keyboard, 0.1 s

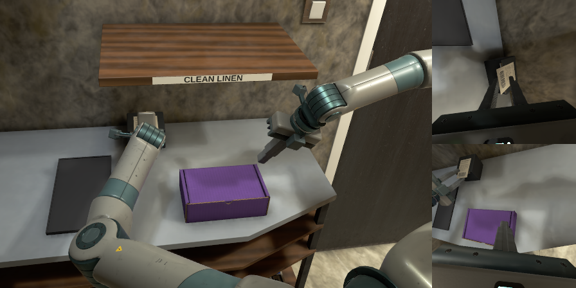R 167 683 885, -41 86 30, 91 37 16, 0. L -169 737 1056, -15 50 85, -8 -86 50, 30. Base. Camera 827, 4 59 81, 100 -6 0

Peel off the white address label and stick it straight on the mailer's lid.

L> w1 x30
